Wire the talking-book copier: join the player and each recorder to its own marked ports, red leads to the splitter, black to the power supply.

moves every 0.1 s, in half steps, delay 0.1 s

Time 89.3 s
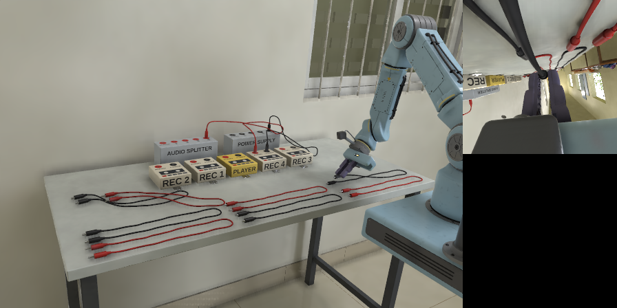C520 R592619548438568462553500415010e633507549

R484438541522470473500
R483444548525468471500
R480448553527466471500
R477450558531466473500
R474454563531466476500
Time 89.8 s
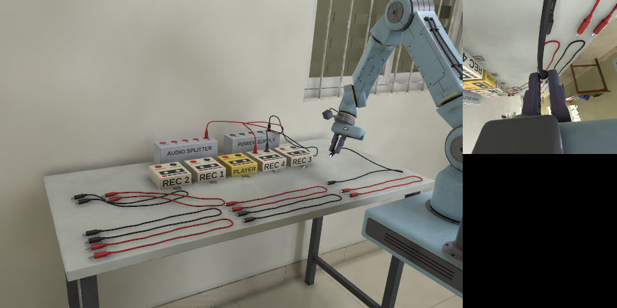C520 R587601562472590467577501436010e617492529

R473456565533464477500
R473458565534466480500
R471462566536466481500
R470468570538464484500
R467478573539464487500
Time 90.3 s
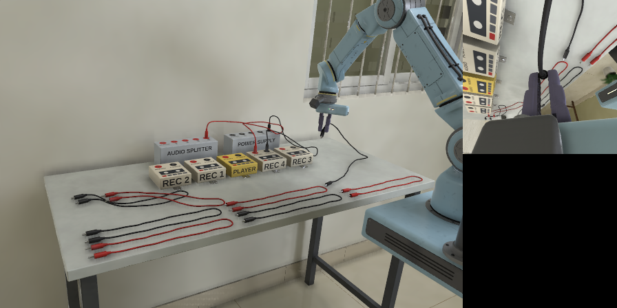C520 R580591578495599490592500462010e609491523

R465488577538466489500
R463496580539466492500
R462500582540466494500
R464504578542466498500
R464514569540464502500
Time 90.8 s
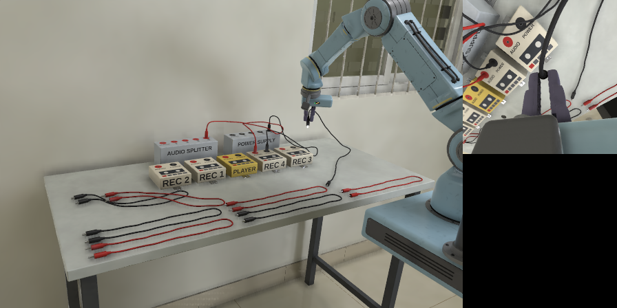C520 R571587599502597526600500493010e600496522

R470528559539466503500
R477544551540466506500
R483558534536470506500
R493568521528476506500
R496568511519482506500
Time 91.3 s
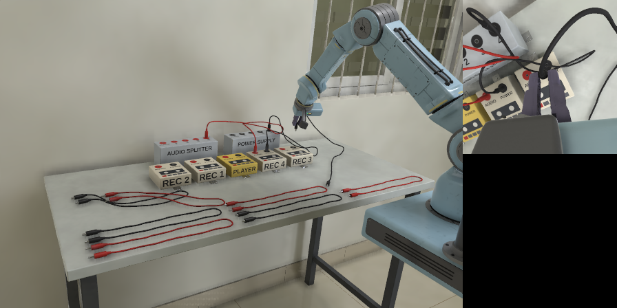C520 R564597613487582556597500523010e595502525

R499560506511490504500
R501546503506496501500
R502528501
R502514501
hold
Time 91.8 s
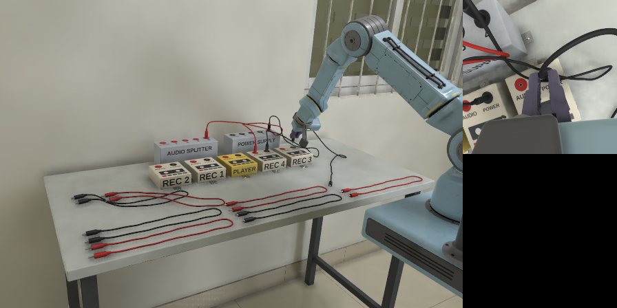C520 R563609614481577561595500530010e591510530

hold
hold
R503506499
R504510497
R502512492
R500508491
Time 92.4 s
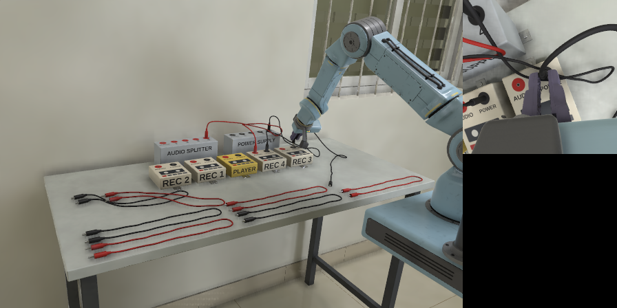C520 R564611613481577561595500530010e590511530

hold
R500502500
R502502505
R502502508
hold
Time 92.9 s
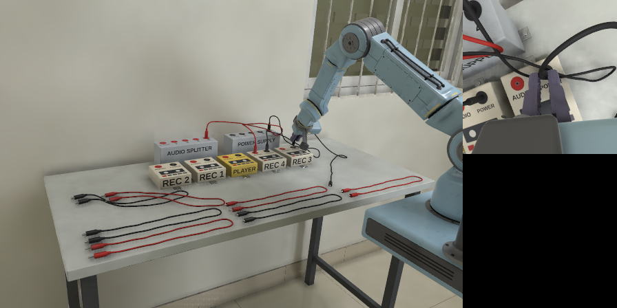C520 R564612613481577561595500530010e590512530

R501498503
hold
hold
hold
R497504501501498498500
R497506501
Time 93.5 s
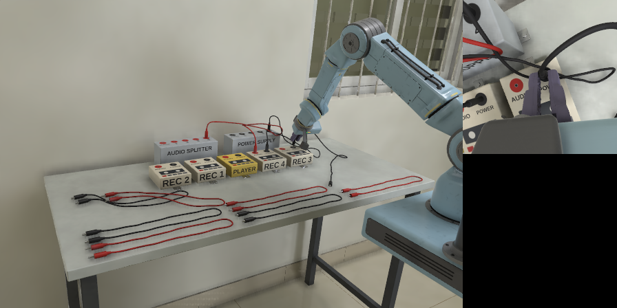C520 R564612614481577561595500530010e591512531

R498508499501500498500
R500510500
R500512500
R500512500
R500516500
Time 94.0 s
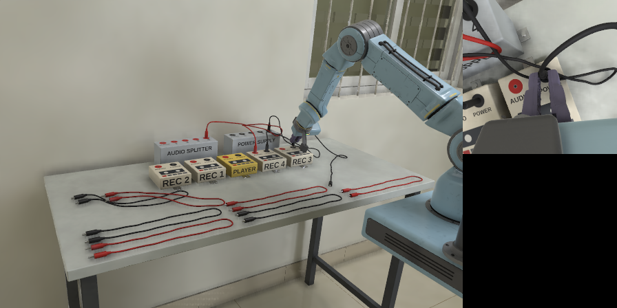C520 R564613614481576562595499530010e589513530

R500520500
R500526500
R500524500
R500528500
R500532500
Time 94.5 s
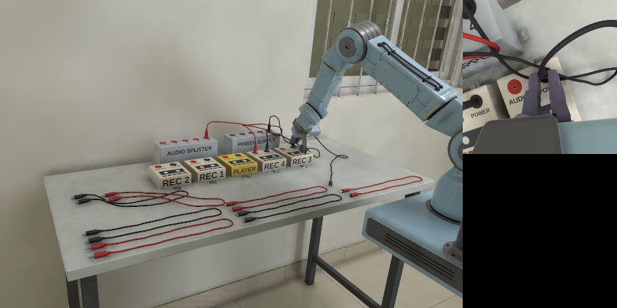C520 R564614614481576563595499530010e588514530

R500530500
R499502502498500499500
R500502500
hold
hold
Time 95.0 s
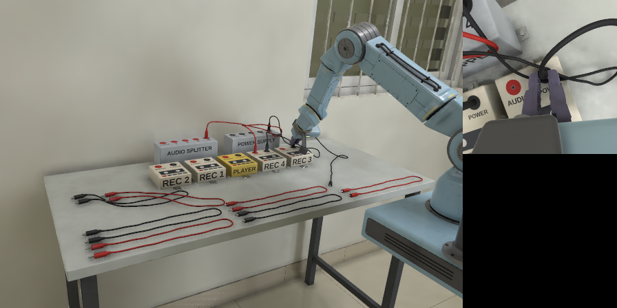C520 R564615614482576563595498530010e587515530

hold
hold
R500502500498500499510
hold
R500502500498500499500
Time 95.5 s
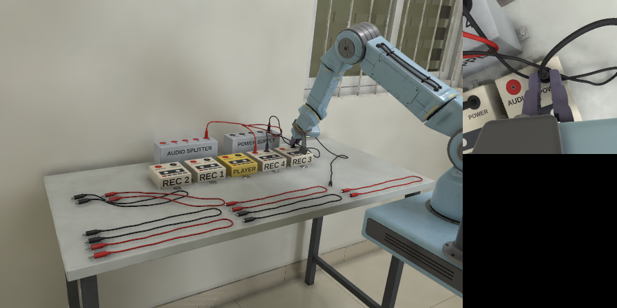C520 R564616614482576562595498530017e588515531

hold
R501498498
R502494496
R503486490
R502474483497502501500
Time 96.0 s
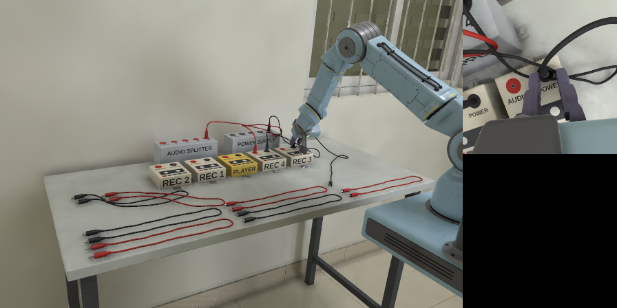C520 R564615613482577562595498530021e588514530

R504460477492504498500
R506450476486508497500
R507444474478514495500
R508440477468520492500
R510442478461524492500
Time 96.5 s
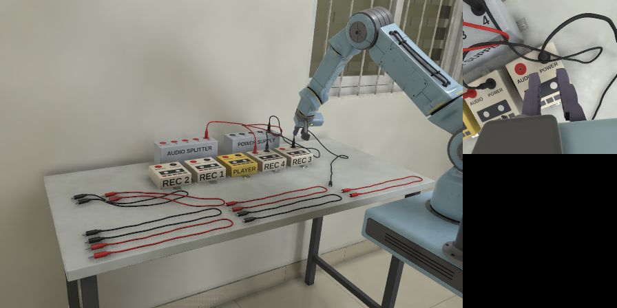C520 R565602607489585552597499522021e592505525

R513450477457526495500
R516458475455526496500
R521470466454526497500
R528480461454526500500
R536492456455526503500
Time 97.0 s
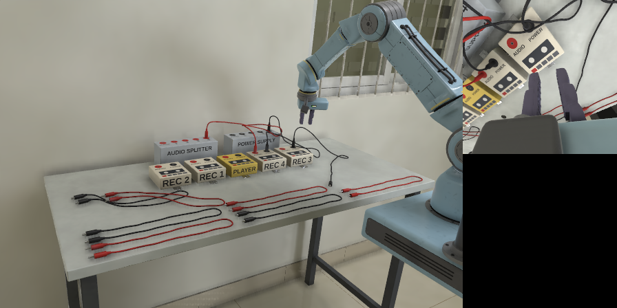C520 R570591599500599516600500499021e600500527

R540500451455526503500
R541504450454526505500
R541506450454526509500
R543506451455526512500
R541504450457526513500
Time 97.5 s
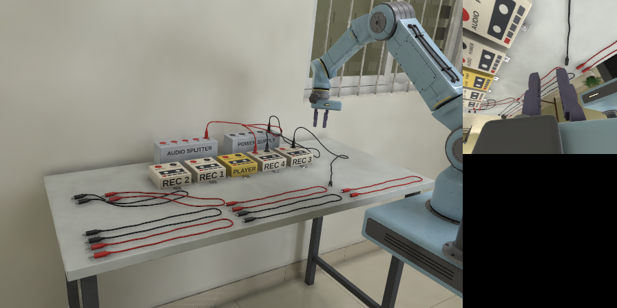C520 R580591586493597476597500475021e609499533

R540502449456526514500
R540502451456526517500
R539502453458526518500
R537500457462524520500
R533500461467522518500
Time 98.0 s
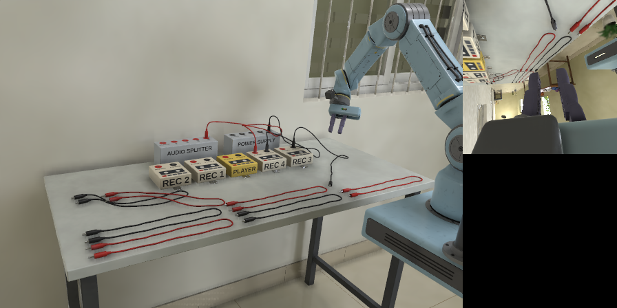C520 R591591573470578445588500452021e621499539

R525500471473518515500
R516500479481512510500
R511500488489506508500
hold
hold
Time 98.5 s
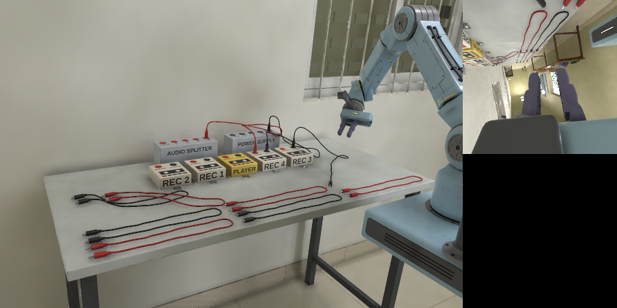C520 R596591567455563437581501442021e630500543

hold
R495514493500496500500
R489532483500490500500
R481558472501482498500
R476576461501476498500
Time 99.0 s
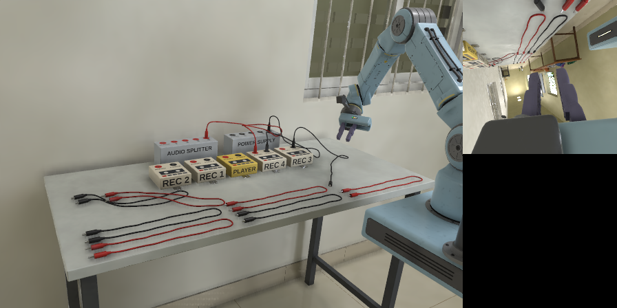C520 R594596564458563435584501446021e629502544

R470592454501472498500
R470596451501470498500
R474592456501474498500
R479580463501480498500
R487562477500490500500
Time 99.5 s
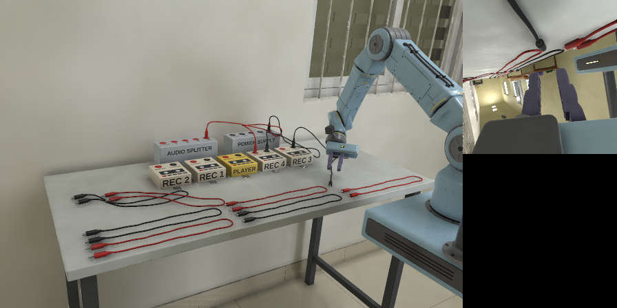C520 R587620553476564427595500468021e617516550

R493542487502496501500
R498524495
R499512497
R500506500
hold
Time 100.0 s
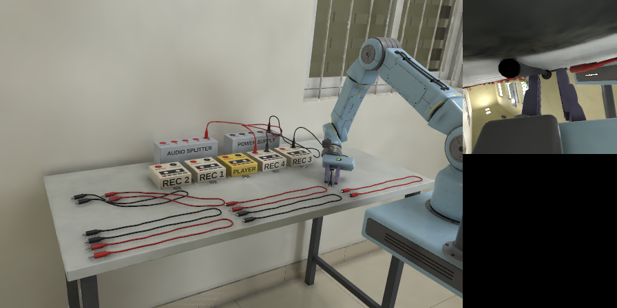C520 R585629550478564427596500471021e613523553

hold
R500500500500500500480
hold
hold
hold
hold
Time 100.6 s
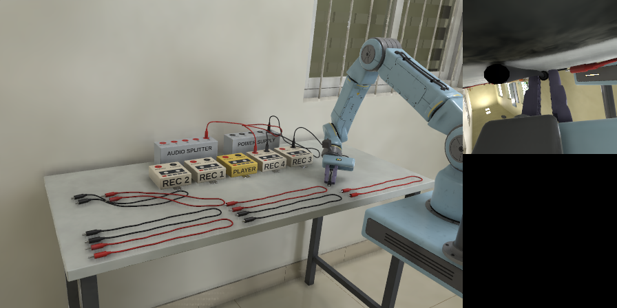C520 R585629550478564427596500471011e613524553

hold
R500496500
R500488500
R497476505501500498500
R492460510505498498500
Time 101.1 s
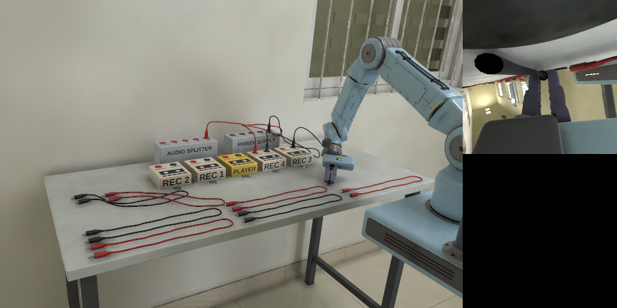C520 R585627550478565427596500471010e613521552

R485444519514494496500
R479430530522490494500
R470424543531488494500
R464428553541484493500
R457432561546482491500
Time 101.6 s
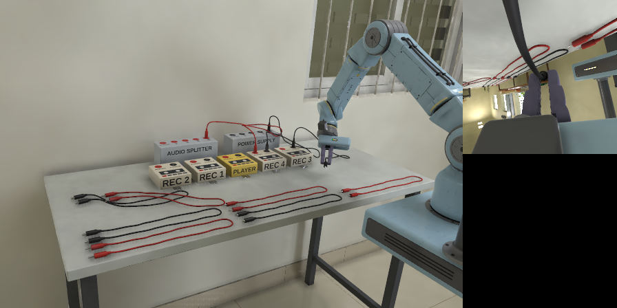C520 R581612557485576437597500478010e611509543

R450436566548482492500
R446440573550482496500
R444446577549482497500
R442454580548482499500
R438464584550480500500
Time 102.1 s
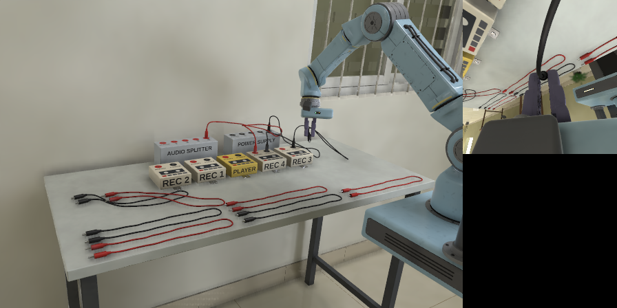C520 R566593577499598479600500496010e601500528

R434476587552480501500
R431488588550482505500
R429496591551482507500
R428500593551482507500
R428504590550482509500
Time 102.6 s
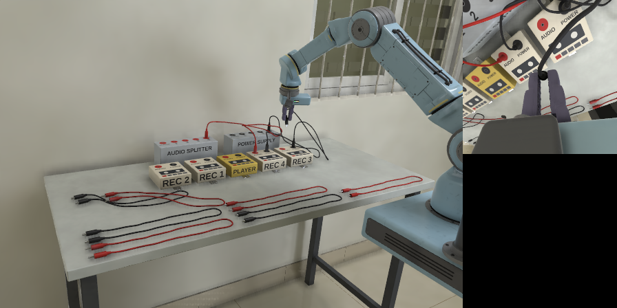C520 R550588599497598521599500512010e593505526

R430510590549482511500
R440520581543484510500
R453530565534486509500
R470538547526490507500
R484542530516494504500
